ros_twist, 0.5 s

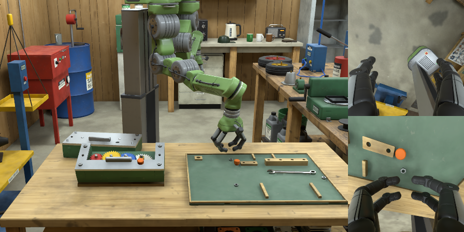R 431 -466 910, -7 10 -99, -81 -59 0, 21, tips 18 -19 131, 18 18 131, -18 18 130, -18 -18 131. L 70 467 978, 0 0 -100, 66 -76 0, 126, tips 18 74 147, 18 -74 147, -18 -74 147, -18 74 147. Base. Camera 633 -1850 1498, -28 91 -31, 96 29 0

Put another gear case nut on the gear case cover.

right_twist: {linear: {x: 0.006, y: 0.004, z: -0.003}, angular: {x: 0.00, y: 0.01, z: 0.18}}
right_gripper: {position: 0.021}
right_thumb: {thumb_x: 0.000, thumb_y: 0.000, thumb_z: 0.000}
right_index: {index_x: 0.000, index_y: 0.000, index_z: 0.000}
right_middle: {middle_x: 0.000, middle_y: 0.000, middle_z: 0.000}
right_ring: {ring_x: 0.000, ring_y: 0.000, ring_z: 0.000}
left_twist: {linear: {x: 0.001, y: 0.000, z: 0.000}, angular: {x: 0.00, y: 0.00, z: 0.00}}
left_gripper: {position: 0.126}
left_thumb: {thumb_x: 0.000, thumb_y: 0.000, thumb_z: 0.000}
left_index: {index_x: 0.000, index_y: 0.000, index_z: 0.000}
left_middle: {middle_x: 0.000, middle_y: 0.000, middle_z: 0.000}
left_ring: {ring_x: 0.000, ring_y: 0.000, ring_z: 0.000}
cmd_vel: {linear: {x: 0.000, y: 0.000}, angular: {z: 0.000}}
